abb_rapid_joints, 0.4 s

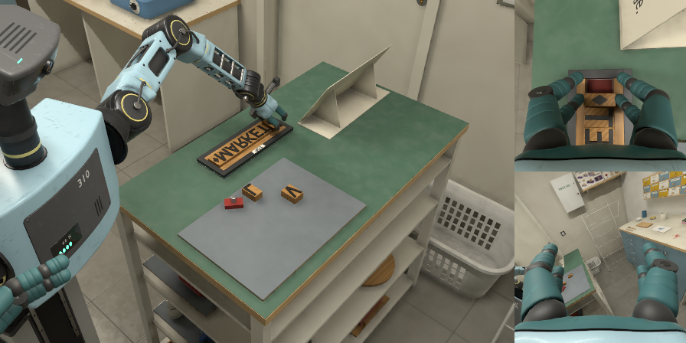R joints 27 53 42 128 -70 82 -71, 368 -273 551, 66 75 -10, 68 -65 -34, 112, tips 19 -66 131, 19 66 131, -19 66 131, -19 -66 131. L joints 43 107 -99 74 -101 18 -30, 190 813 47, 15 54 -83, 93 -37 -7, 44, tips 18 30 131, 19 -30 131, -19 -32 131, -19 30 131. Torso joints 782. Base. Camera 659 -486 1032, -28 70 -66, 93 37 0
T_ROB_R: MoveAbsJ [27.2,52.7,41.7,127.9,-69.7,82.1,-70.6], vmax, fine, tool0;
T_ROB_R: g_MoveTo 111.7;
T_ROB_R: Set_thumb [18.6,-65.8,131.2];
T_ROB_R: Set_index [18.6,65.7,131.2];
T_ROB_R: Set_middle [-18.6,65.7,131.2];
T_ROB_R: Set_ring [-18.6,-65.7,131.2];
T_ROB_L: MoveAbsJ [42.6,107.0,-99.5,74.5,-101.2,18.1,-29.6], vmax, fine, tool0;
T_ROB_L: g_MoveTo 44.1;
T_ROB_L: Set_thumb [18.2,30.1,130.7];
T_ROB_L: Set_index [18.6,-30.3,130.8];
T_ROB_L: Set_middle [-18.6,-31.7,131.3];
T_ROB_L: Set_ring [-18.6,30.3,131.3];
Set_torso [781.8];
Set_base [0.0,0.0,0.0];

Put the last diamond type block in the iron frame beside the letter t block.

T_ROB_L: MoveAbsJ [43.6,107.5,-103.5,73.9,-90.5,11.6,-36.9], vmax, fine, tool0;
T_ROB_L: g_MoveTo 44.4;
T_ROB_L: Set_thumb [18.2,30.2,130.7];
T_ROB_L: Set_index [18.6,-30.4,130.5];
T_ROB_L: Set_middle [-18.6,-22.2,130.1];
T_ROB_L: Set_ring [-18.6,22.1,130.0];
